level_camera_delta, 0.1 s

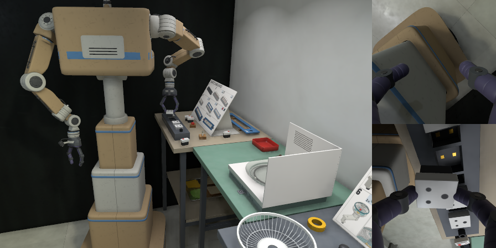R -99 485 1612, 0 97 -24, 100 0 -1, 38, tips 0 -25 145, 0 29 146. L -600 697 1300, 2 98 -18, -85 11 52, 58, tips 0 38 146, 0 -37 147. Base. Camera 1454, 0 34 94, 100 -1 0

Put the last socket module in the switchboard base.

R513506508500481500485t500536483i500446466 L500500500500500500501t500501500i500499500
